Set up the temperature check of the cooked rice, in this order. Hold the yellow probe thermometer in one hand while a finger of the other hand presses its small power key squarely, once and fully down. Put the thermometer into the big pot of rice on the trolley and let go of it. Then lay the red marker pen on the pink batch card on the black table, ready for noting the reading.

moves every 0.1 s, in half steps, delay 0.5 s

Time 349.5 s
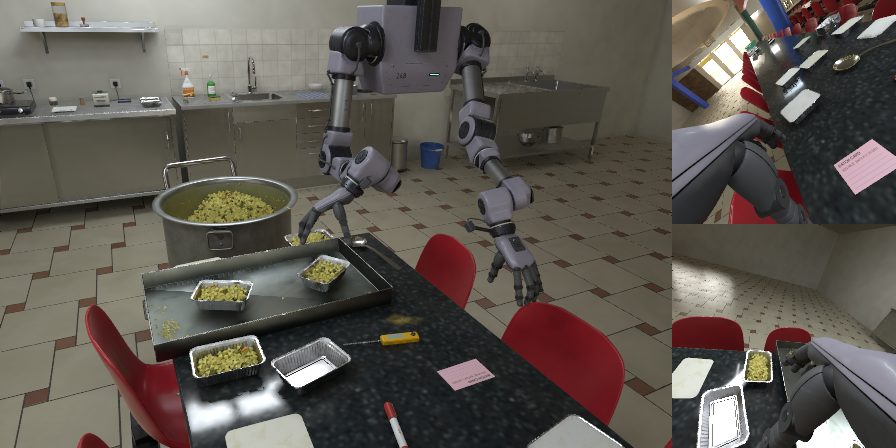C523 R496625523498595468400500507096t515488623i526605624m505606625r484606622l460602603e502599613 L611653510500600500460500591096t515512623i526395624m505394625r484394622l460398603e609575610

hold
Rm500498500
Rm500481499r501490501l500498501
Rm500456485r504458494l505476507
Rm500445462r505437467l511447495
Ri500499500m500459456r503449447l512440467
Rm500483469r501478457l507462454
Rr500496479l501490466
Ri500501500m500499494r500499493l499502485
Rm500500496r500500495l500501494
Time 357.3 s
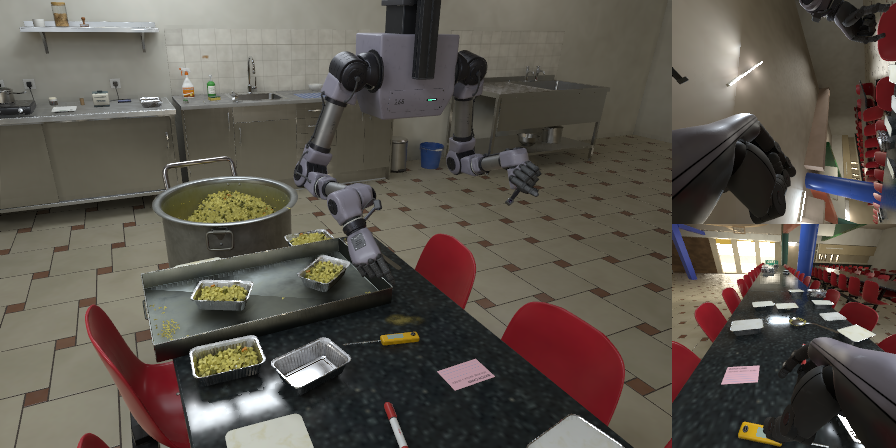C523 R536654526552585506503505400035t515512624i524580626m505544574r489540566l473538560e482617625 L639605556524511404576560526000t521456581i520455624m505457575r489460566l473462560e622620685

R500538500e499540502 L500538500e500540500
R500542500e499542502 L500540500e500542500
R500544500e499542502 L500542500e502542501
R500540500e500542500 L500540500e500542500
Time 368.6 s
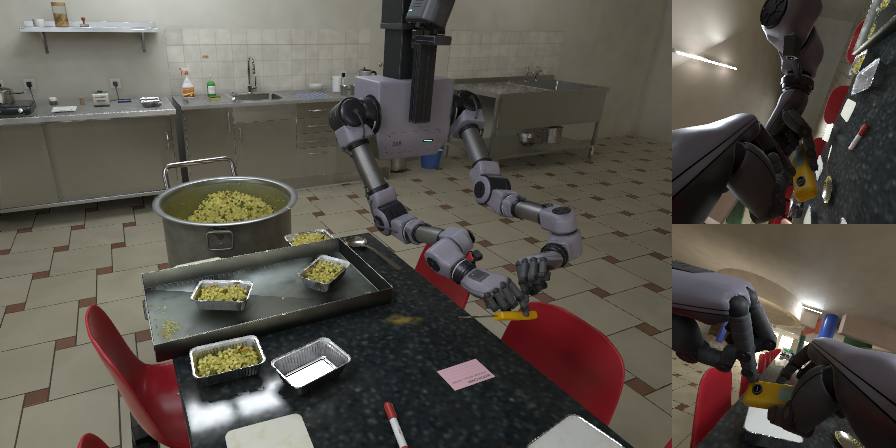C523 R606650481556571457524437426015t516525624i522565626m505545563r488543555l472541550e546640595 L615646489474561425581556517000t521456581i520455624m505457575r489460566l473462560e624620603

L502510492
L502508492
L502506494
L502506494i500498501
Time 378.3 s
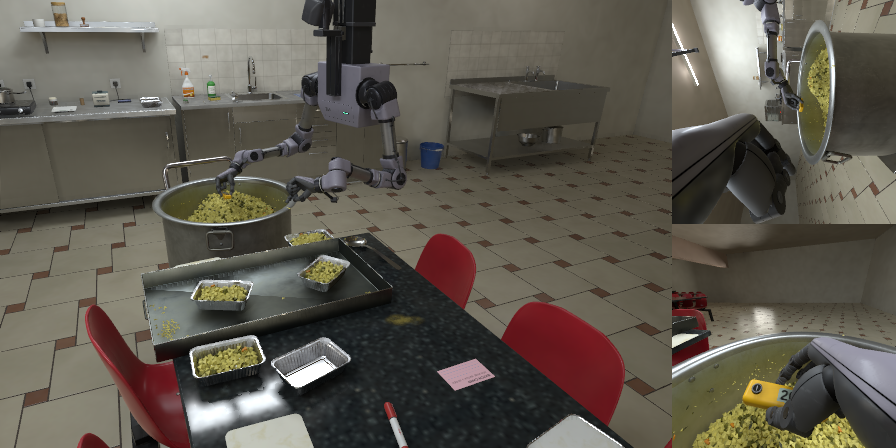C523 R374688777513578439406489466017t517523625i522564625m505545563r488544555l472541550e459644859 L455663695421556476545527415000t521456580i520453624m505457575r489460566l473462560e565651734

R517586453509500492500t502522494i498481493r500499501
R522592448509498492500t502525493i498478491
R527588448509496492500t503528491i498475489
R531586447507494492500t505531489i498472487
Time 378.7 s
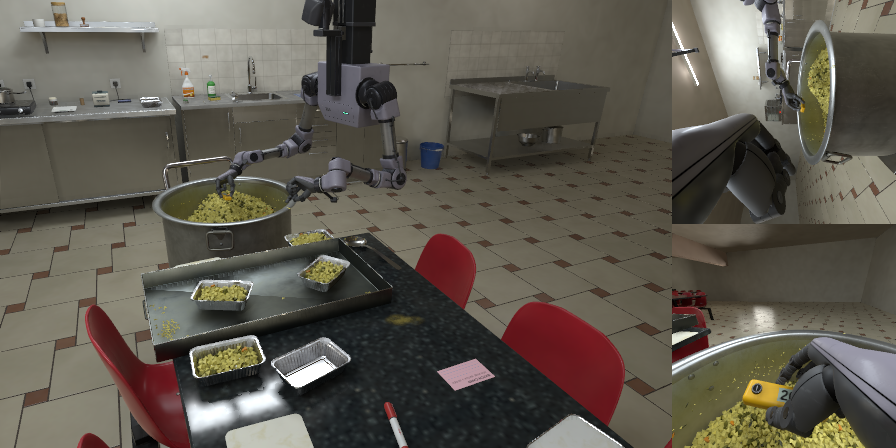C523 R375693776514579440406491467017t517523625i522564625m505545563r488544555l472541550e460646855 L455663695421556476545527415000t521456580i520453624m505457575r489460566l473462560e565651734

R532588443504492493500t506534488i498470485
R533586447504492495500t506535487i498468484
R533584454504492495500
R527576467504496495500
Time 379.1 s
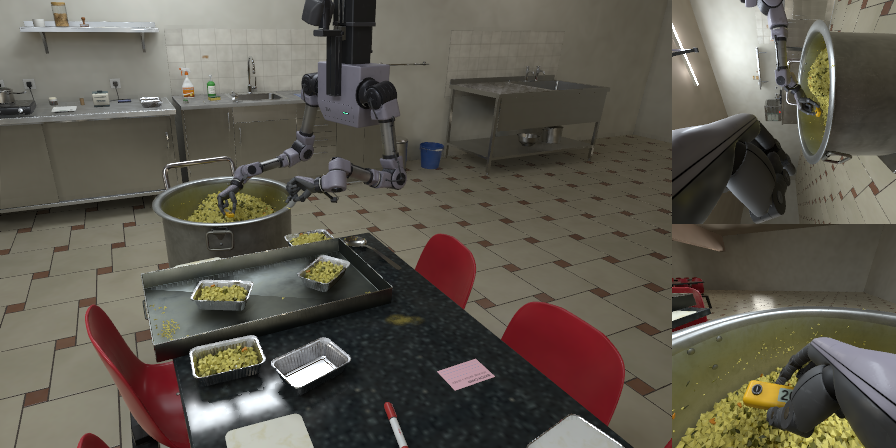C523 R379711766519581445406498465016t515523625i522564625m505545563r488543556l472541550e462651838 L455663695421556475546527415000t521456580i520453624m505457575r489460566l473462560e565651734

R521564479503498497500
R513548493504500499500
R508540502504502501500
R505528506504502501500
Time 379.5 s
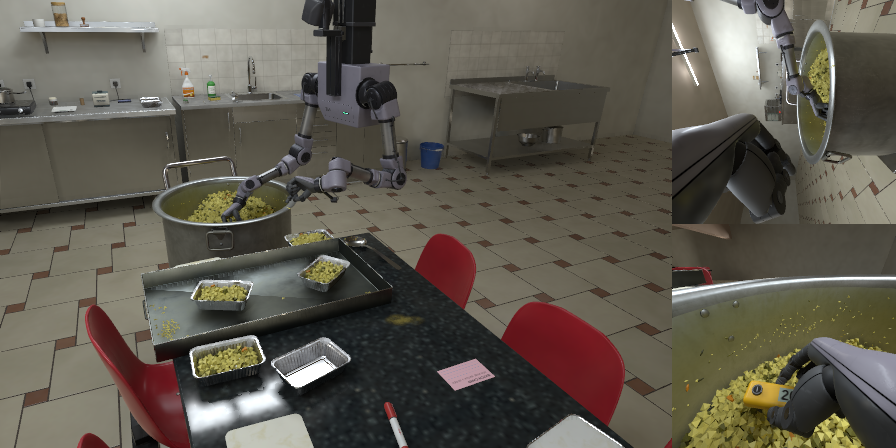C523 R387730754527581448409504459015t515524625i522564625m505545563r488543556l472541550e459651822 L455663695421556475546527415000t521456580i520453624m505457575r489460566l473462560e565651734

R501518504
R501510503t506532489i498471486
Rt506526492i498477490r500500499
R500500500500502500500t502528492i498476491
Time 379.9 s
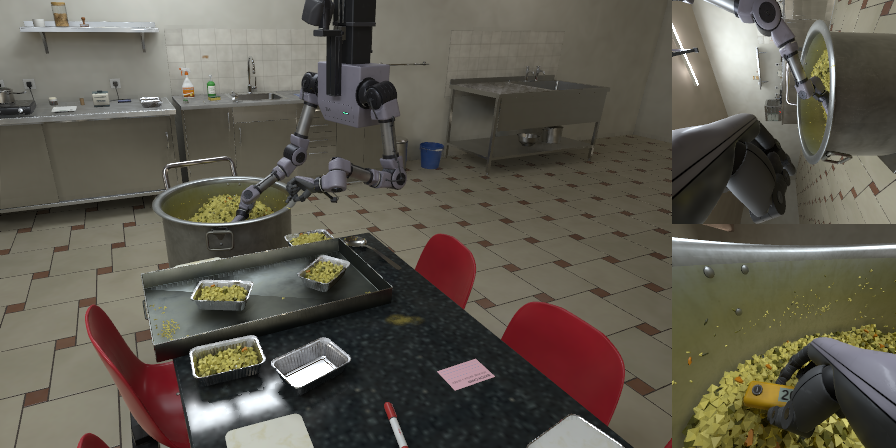C523 R390742752528582450409506459015t515524625i522564625m505545563r488543556l472541550e454649815 L455663695421556475546527415000t521456580i520453624m505457575r489460566l473462560e565651734

Rt501524493i498479492
R500500500t501519495i499484495m500500499
Rt503519495i498483494
hold
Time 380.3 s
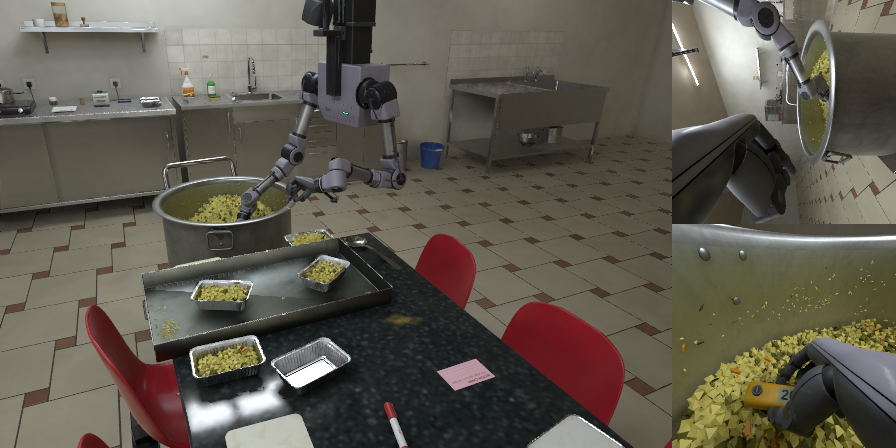C523 R391744752527583451409506460016t516524625i522564625m505545563r488543556l472541550e452648813 L455663695421556476545527415000t521456580i520453624m505457575r489460566l473462560e565651734

hold
hold
Rt504517496i499484495m500500501r500500501l500500501
Rt504507498i500495498m500499505r500499504l500498504
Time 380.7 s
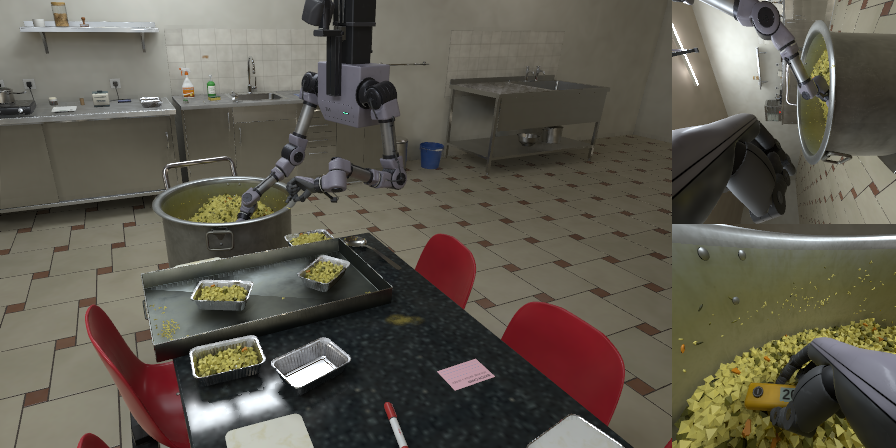C523 R391744752527583451408506460015t512525624i522565626m505545562r488543555l472541550e452648813 L455663695421556476545527415000t521456580i520453624m505457575r489460566l473462560e565651734

Rt503495500i501508500m500498508r500497507l501497506
Rt502490500i501513500m500497509r500499506l500498505
Rt501488500i501513500m500500507r500499506l500499505
Rt501492500i501508500m500501505r500500505l500500504
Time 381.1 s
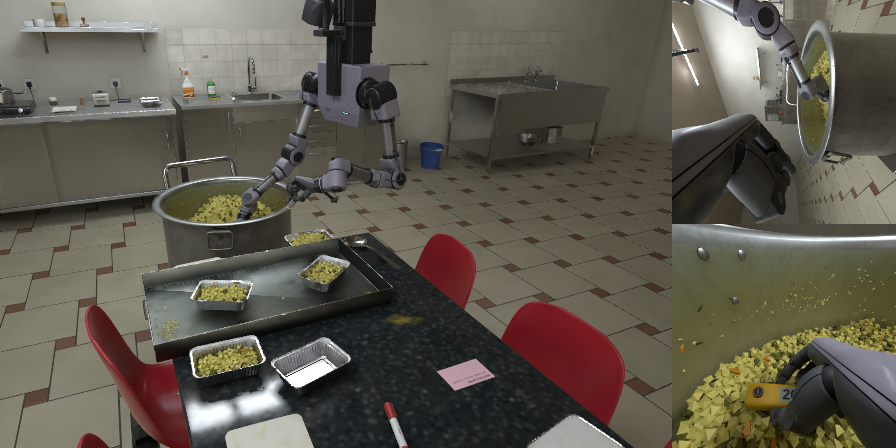C523 R391744752527583451408506460015t512525624i522565626m505545562r488543555l472541550e452648813 L455663695421556476545527415000t521456580i520453624m505457575r489460566l473462560e565651734

Rt500497500i500502500
Ri500499500
Rt500501500
hold
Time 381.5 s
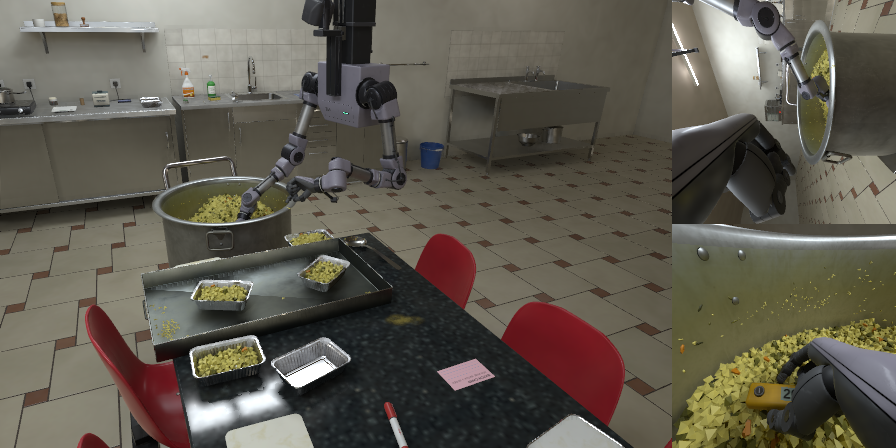C523 R391744752527583451408506460028t515517624i523577626m505542572r489541563l473538557e452648813 L455663695421556476545527415000t521456580i520453624m505457575r489460566l473462560e565651734

hold
hold
hold
hold
